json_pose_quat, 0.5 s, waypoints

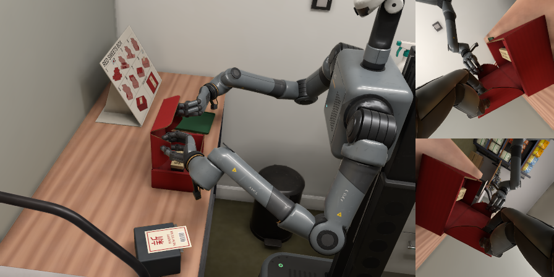R 629 -111 169, 92 35 -17, -35 94 6, 0, tips 17 41 121, 24 53 125, 6 56 122, -13 56 119. L 622 113 169, 94 -29 -16, 29 96 -5, 0, tips 17 -42 121, 24 -54 125, 6 -57 121, -13 -55 120. Base. Camera 389 1146 931, 8 -82 -56, -99 -14 6
{"right": {"position": [0.629, -0.111, 0.169], "rotation": [0.630, -0.117, 0.755, 0.137], "gripper": 0.000, "thumb": [0.017, 0.041, 0.121], "index": [0.024, 0.053, 0.125], "middle": [0.006, 0.056, 0.122], "ring": [-0.013, 0.056, 0.119]}, "left": {"position": [0.622, 0.113, 0.169], "rotation": [0.639, 0.096, 0.755, -0.113], "gripper": 0.000, "thumb": [0.017, -0.042, 0.121], "index": [0.024, -0.054, 0.125], "middle": [0.006, -0.057, 0.121], "ring": [-0.013, -0.055, 0.120]}, "base": [0.000, 0.000, 0.000]}

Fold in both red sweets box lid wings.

{"right": {"position": [0.629, -0.101, 0.169], "rotation": [0.634, -0.097, 0.759, 0.113], "thumb": [0.021, 0.067, 0.108], "index": [0.022, 0.026, 0.110], "middle": [0.006, 0.053, 0.120], "ring": [-0.014, 0.055, 0.119]}, "left": {"position": [0.623, 0.104, 0.169], "rotation": [0.644, 0.072, 0.757, -0.088], "thumb": [0.020, -0.068, 0.108], "index": [0.022, -0.026, 0.110], "middle": [0.006, -0.053, 0.119], "ring": [-0.014, -0.053, 0.118]}}
